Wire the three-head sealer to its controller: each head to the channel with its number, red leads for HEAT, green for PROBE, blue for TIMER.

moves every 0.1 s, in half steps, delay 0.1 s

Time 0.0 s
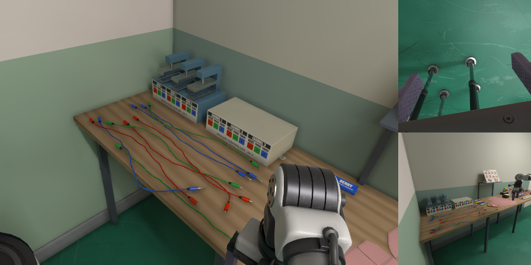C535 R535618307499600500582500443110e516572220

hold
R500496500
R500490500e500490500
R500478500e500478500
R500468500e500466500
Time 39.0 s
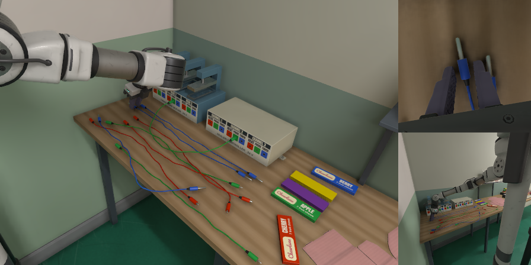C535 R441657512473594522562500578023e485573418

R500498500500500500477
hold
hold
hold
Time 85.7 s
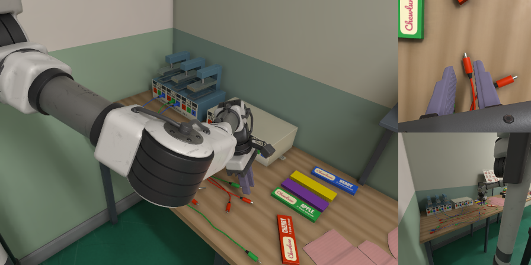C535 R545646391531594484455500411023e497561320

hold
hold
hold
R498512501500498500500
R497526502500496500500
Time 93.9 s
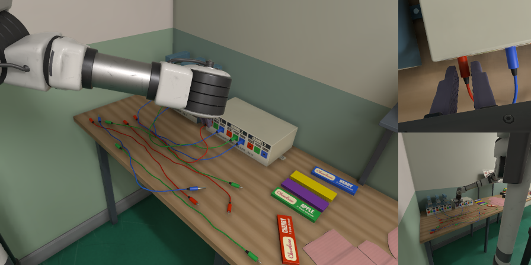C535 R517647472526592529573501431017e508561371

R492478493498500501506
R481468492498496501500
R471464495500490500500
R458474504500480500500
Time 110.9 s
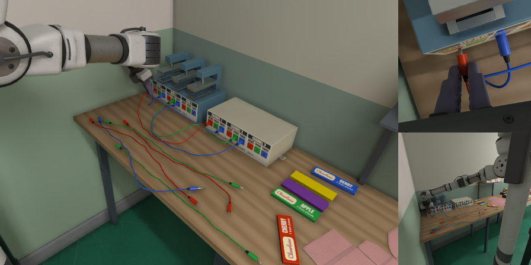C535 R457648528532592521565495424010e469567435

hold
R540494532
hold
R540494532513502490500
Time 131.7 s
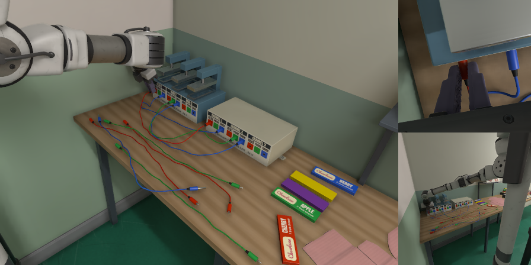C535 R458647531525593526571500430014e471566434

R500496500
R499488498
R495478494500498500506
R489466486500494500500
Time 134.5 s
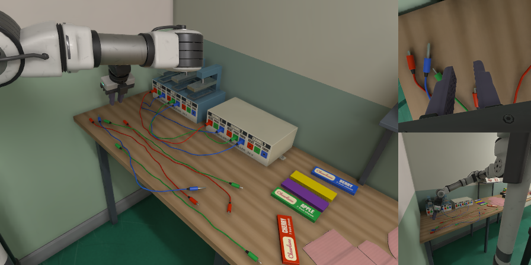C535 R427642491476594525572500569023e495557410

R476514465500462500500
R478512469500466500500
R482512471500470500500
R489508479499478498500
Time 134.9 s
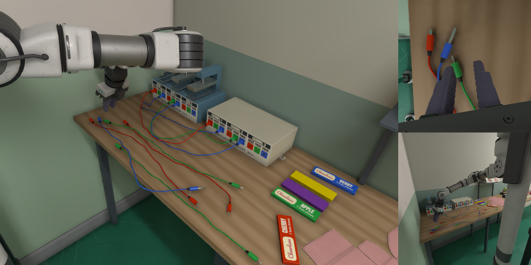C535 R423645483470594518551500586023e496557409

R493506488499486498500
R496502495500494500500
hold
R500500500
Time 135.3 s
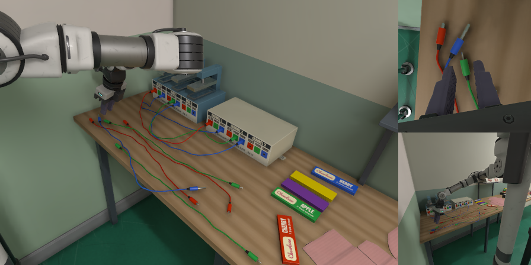C535 R421646481469594515543500590023e496558409

hold
R500502500
R500508500
R500516497
R502528496
R502534496e497514500
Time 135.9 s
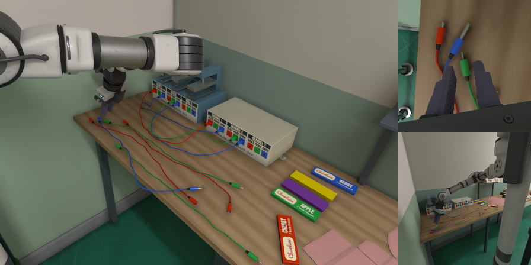C535 R421647481469594515543500590023e496559409

R502534496e497514500
R500530497e496516501
R500524500e496516501
R501518502e497508502
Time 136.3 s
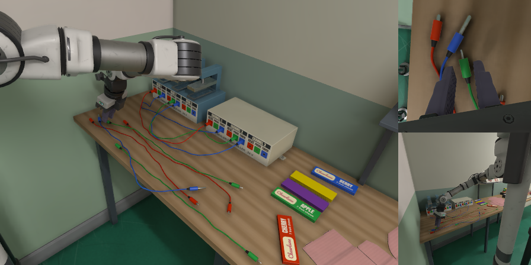C535 R422654480468594515544500590023e495563409

R500510500
hold
hold
R500500500500500500477
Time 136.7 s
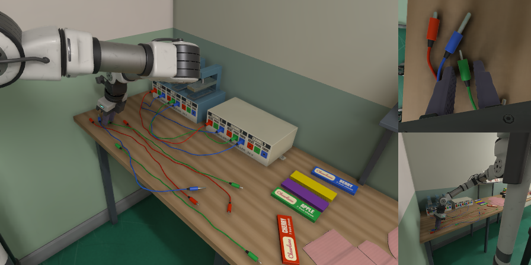C535 R422657480469594515543500590023e494564409

hold
hold
hold
hold
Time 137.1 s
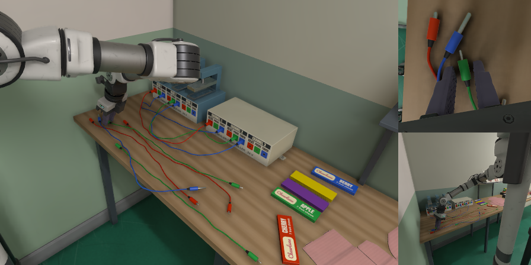C535 R422657480469594515543500590016e494564409

hold
hold
hold
R501488502
R503474500
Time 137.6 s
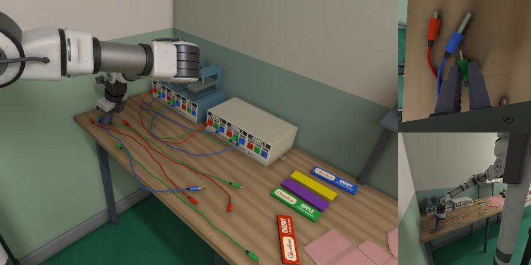C535 R422657480469594515543500590010e494564409

R507462500500504500500
R514456502500512500500
R526464505498522501500e517476479
R538474506498530501500e516480478
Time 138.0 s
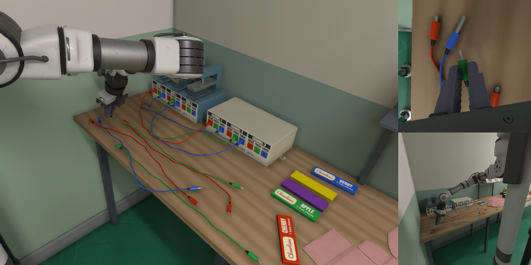C535 R424649480470594517549500587010e496560408

R543478507500534500500e516482475
R546478508500536500500e517486472
R546478508500538500500e515488473
R548482506500538500500e513488475
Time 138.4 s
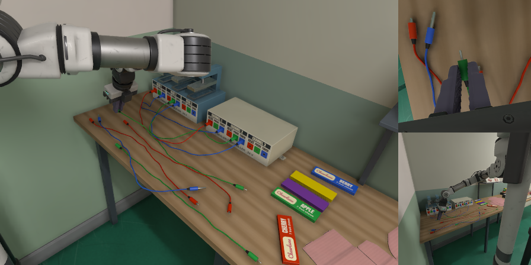C535 R433644482475594524570500572010e500556402

R546484508500536500500
R548486506500536500500
R548490506500538500500
R549492508502538499500
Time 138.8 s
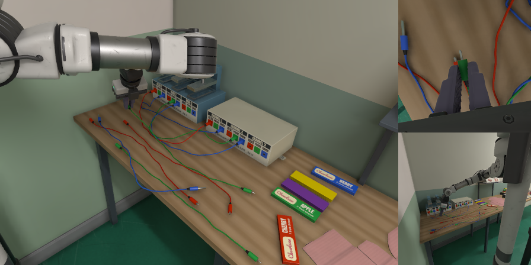C535 R444640483482594530587500550010e502554397

R548496506500538500500
R548498506500536500500e505502486
R548498506500536500500e505502486
R549498505500538500500e505502486
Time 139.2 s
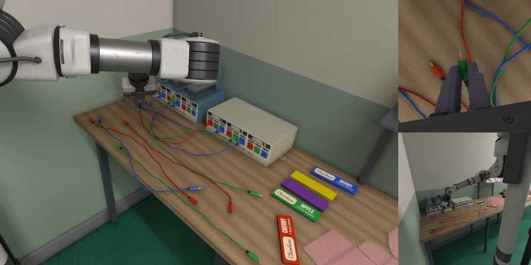C535 R454640485491594534597500524010e504555393

R546500505500538500500e503504490
R546502505500536500500e503504490
R548502503500536500500
R549502505500538500500
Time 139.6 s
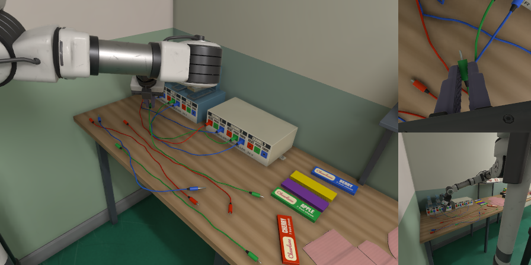C535 R463639486500594535600500500010e505556390

R549502505500538500500
R548502503502536499500
R548502503502536499500
R546504505500538500500e498504504
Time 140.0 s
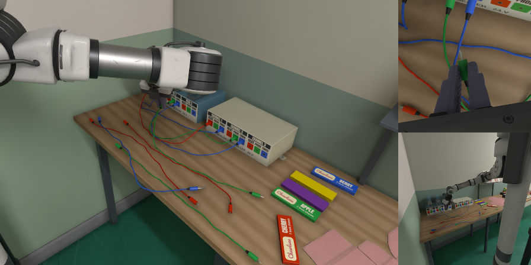C535 R473640487510594534596500472010e505559389

R548504503500538500500
R547504502500536500500
R545506503500536500500
R542508503500534500500
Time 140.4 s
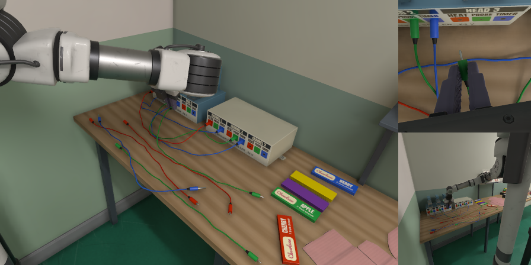C535 R485641488519594530583501444010e504560389

R538516506500526500500
R530526510500516500500e494508515
R520528510499508498500e493512513
R512524509e493512510
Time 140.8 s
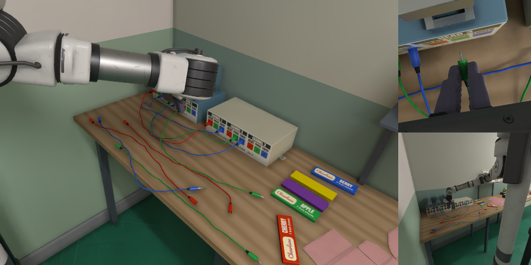C535 R492644489524594526573501431010e503563391

R505514506e496506505
hold
hold
hold
hold
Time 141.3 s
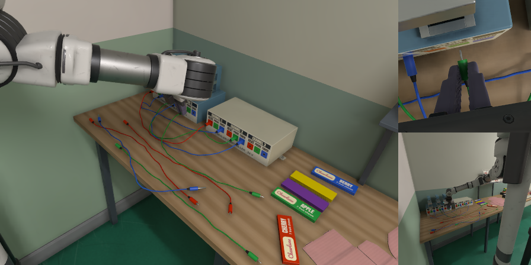C535 R493648490525594525572500430010e502565393

R503498500
R505498504
R506500505
R506500508
R506500508501500502500
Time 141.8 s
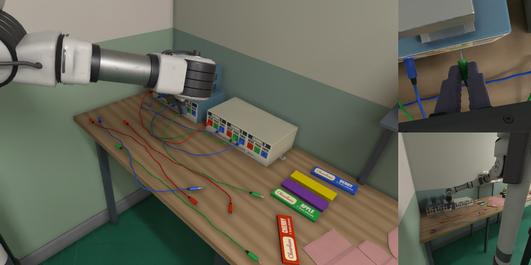C535 R494647491525594525572500430010e502565393

R506500508
R509498508502500499500
R510498510
R511498511503500498500
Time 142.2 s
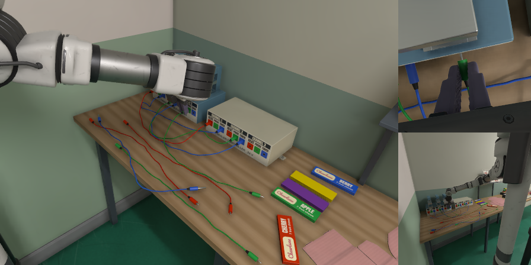C535 R495648492524594525572500430010e502565394

R511498511505500496500
R515498513
R517498515
R519498518505500494500
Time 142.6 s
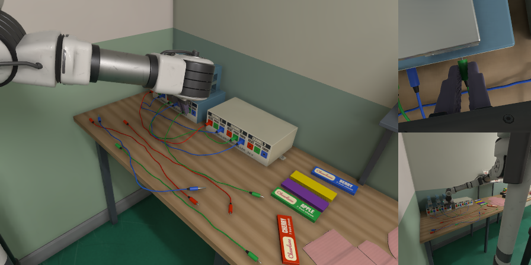C535 R496648493524594525572500430010e501565394

R518498517
hold
hold
R506498505504500499500
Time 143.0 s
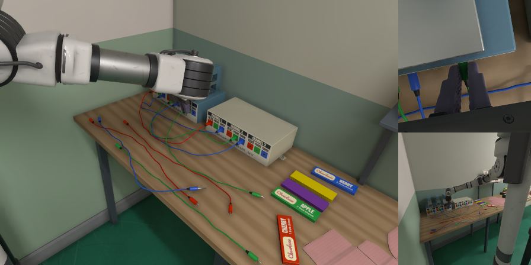C535 R496648493525594525572500430010e501565395

R500498497503500500500
R498498497500500500500e503490498
Re501492502
hold
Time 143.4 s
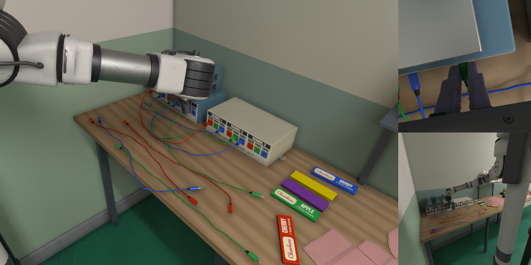C535 R496648493524594525572500430010e501565394

hold
R500500500
hold
hold
hold
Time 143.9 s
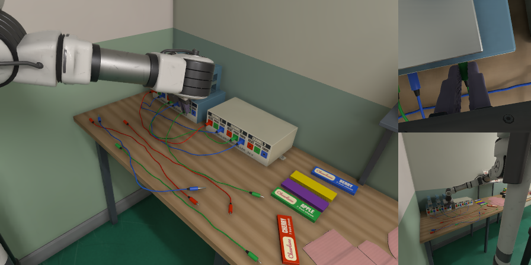C535 R496648493524594525572500430010e501565395

R499500498500500500510
R499500498500500500507
hold
hold
R499494498
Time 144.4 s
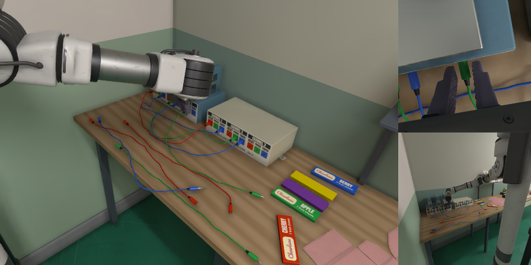C535 R496648493524594525572500430020e501565395

R496484495
R495472486500502500506
R496464475500506500500
R506466462500512500500e516478468
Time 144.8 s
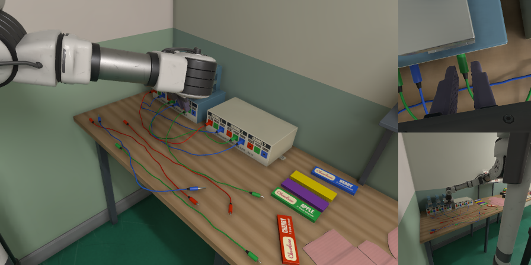C535 R495643491525594525571500429020e502563393

R521480446500520500500e517482457
R535492430500528500500e517490444
R544498419500534500500e516498435
R549498412500538500500e512504430
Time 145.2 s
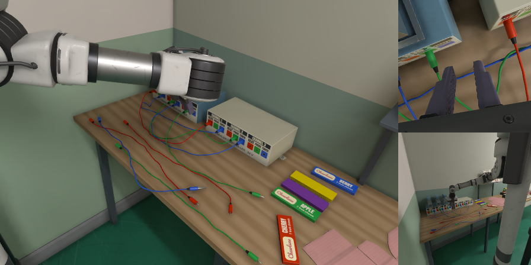C535 R501639479529593521558500419023e506560384

R549500409498538501500e511498429
R546500409498538501500
R546500409500538500500
R547500411500538500500e500500432
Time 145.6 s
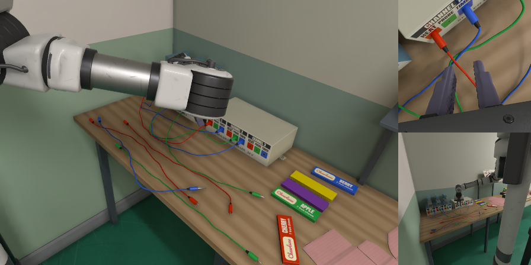C535 R511639459533594512533500406023e508560369

R547500411500538500500e499496436
R546502409497538500500e496498435
R546506409498538501500e493500435
R546508409500538500500e490502437
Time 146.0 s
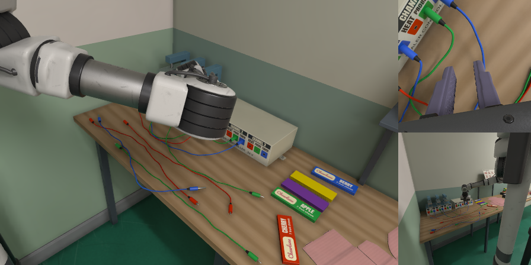C535 R521639440535594502505500400023e508560354

R546512409500538500500e488504441
R545514410500538500500e486506445
R543516412500536500500e484506447
R541516418497534500500
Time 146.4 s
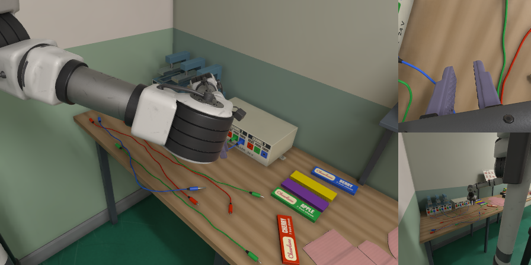C535 R531642420534594492477501403023e505561340

R535516430497530500500
R527514447500522500500
R518508464500514500500
R510504480500508500500
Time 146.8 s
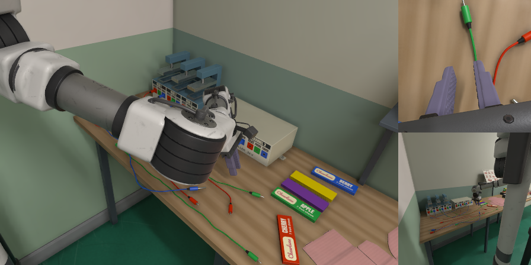C535 R538645407532594485458500409023e502563331

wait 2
R500500500
hold
R502500499
R508500494
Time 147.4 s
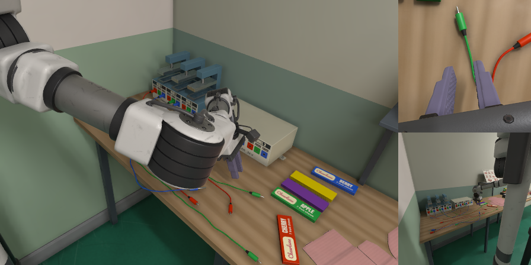C535 R538645405532594484456500410023e501563330

R519500488500498500500e500490493
R534500479500496500500e499486488
R545500473500494500500e496488485
R548500471500492500500e494492482
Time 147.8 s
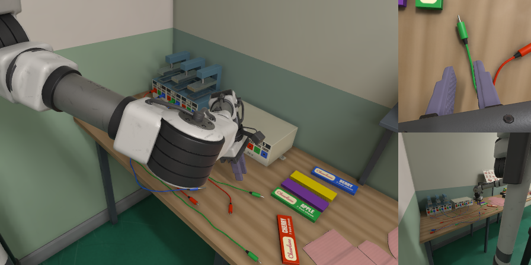C535 R542646402532594485457500410023e501562329

R543500474500492500500e496494488
R531500481e498496494
R517500489502498499500
R506500495
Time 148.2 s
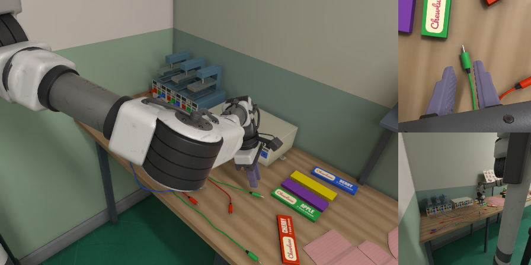C535 R551646397532594486462500408023e500561326

R502500499
hold
hold
R498508501
R498516501
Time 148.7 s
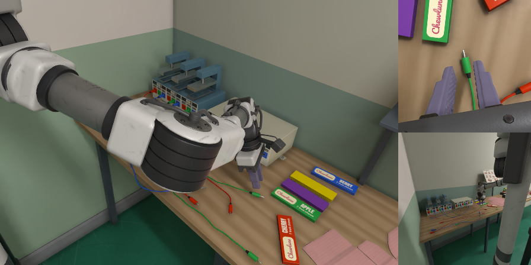C535 R552646397533594487462501407023e500561326

R500528503498500501500
R501534502
R501534502
R500530500
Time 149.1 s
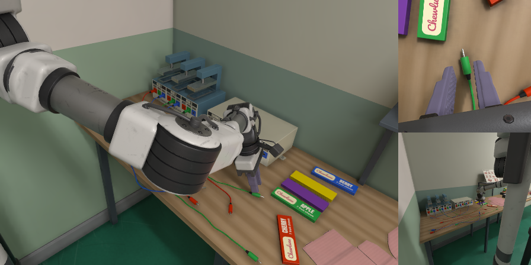C535 R552651397532594486462500407023e500564327

R500524500e501504504
R500518500e502502506
hold
R500502500
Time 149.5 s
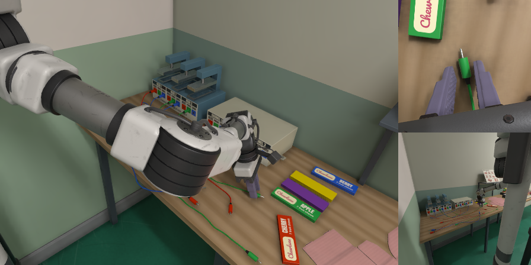C535 R552656397532594486462500407023e500566329

hold
R500500500499500498477
hold
R500500500500500500500
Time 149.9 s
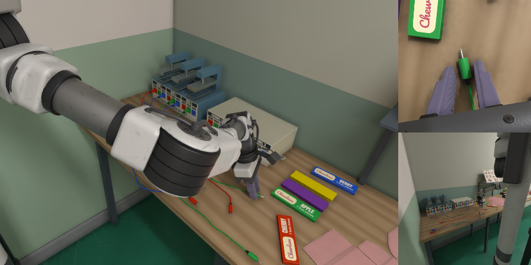C535 R552657397533593486462500407022e500566329

hold
hold
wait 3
R500488500
R500476500500498500500
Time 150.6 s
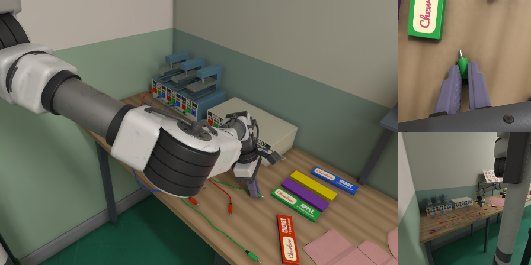C535 R552657397533593486462500407010e500566329

R499462506500494500500
R499456511500488500500
R500464520500480500500
R501476527500472500500e507476502
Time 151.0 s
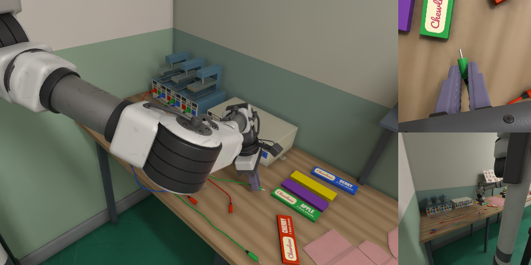C535 R552649398533593488467500406010e500563327

R501480534500466500500
R500480536500464500500
R498480537500462500500
R498482537500462500500
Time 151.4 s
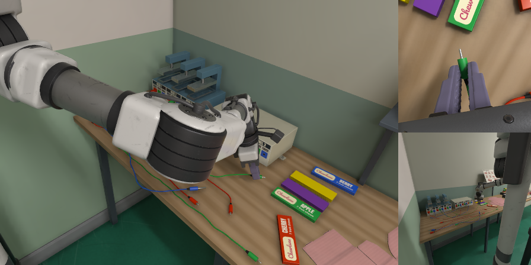C535 R552645405535593496489500401010e501558328

R498484537500464500500e505482506
R497488535501464502500e505482506
R498492534501464502500e505484506
R498496534500464500500
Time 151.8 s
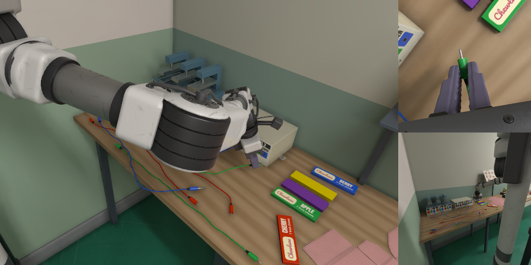C535 R551641413535594506517500401010e502555329

R498496534500464500500
R497498535500464500500
R497502535500462500500
R497506535500462500500
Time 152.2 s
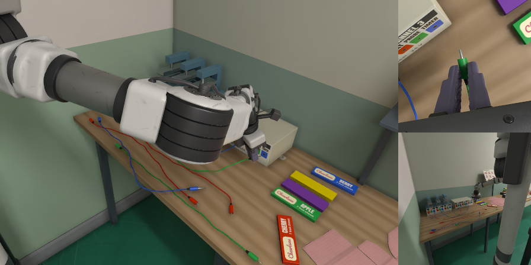C535 R551640420532594515543500410010e503554332

R498506534500464500500e506498518
R498506534502468499500e506496518
R502516529500476500500e505510519
R505526524500482500500e505516524
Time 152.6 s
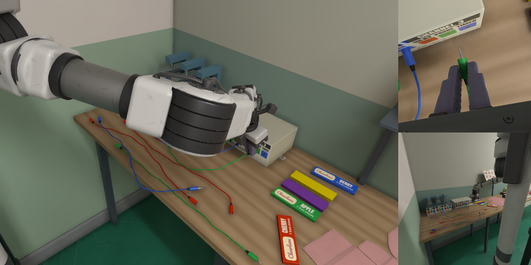C535 R551641427527594522563500423010e505553335

R509528518e504518522
R507526510
R502516506500500500500
hold
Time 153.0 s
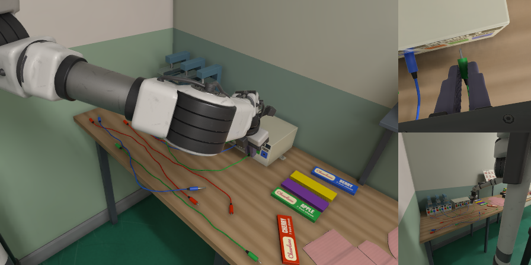C535 R552647431525594525571500430010e506557340

hold
hold
R503498500
R506496501
R505496504
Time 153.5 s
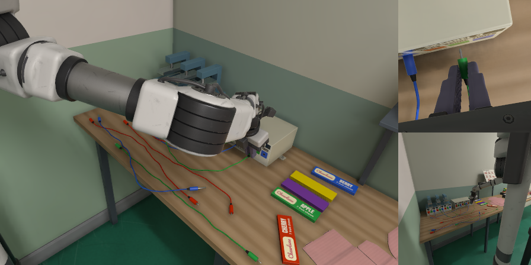C535 R552648432525594525571500430010e506558340

R506498505
R508500507
R508500507
R507500510
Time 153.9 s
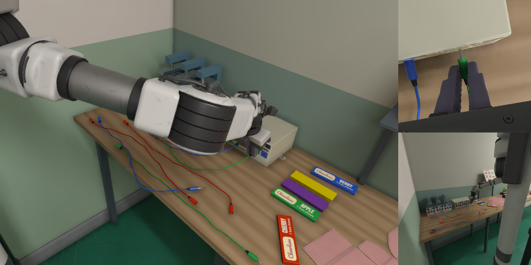C535 R554647433525594525571500430010e506558341

R510500510
R510500510
R514500512503500498500
R514500512505500496500
